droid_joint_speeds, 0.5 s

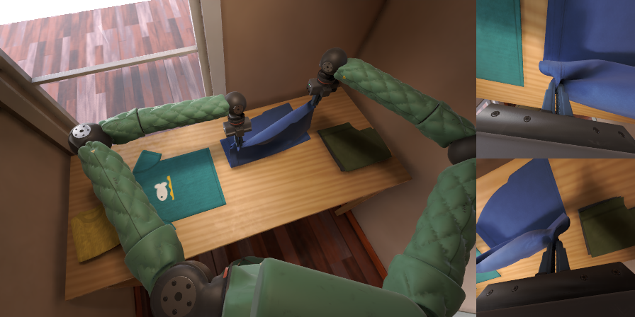R joints 99 33 -92 90 -83 93 -143, 851 -108 283, 0 0 -100, 34 -94 0, 5. L joints 95 53 -97 116 106 -86 88, 652 200 181, -23 -12 -97, 45 -89 0, 5. Torso joints 646. Base. Camera 138 126 1001, 47 7 -88, 15 -99 0

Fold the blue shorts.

[-0.07, -0.24, -0.05, -0.41, -0.05, -0.07, -0.15, 0.94, -0.07, -0.02, 0.00, -0.22, 0.04, -0.02, -0.15, 1.00, 0.003, 0.000, 0.000, 0.000]
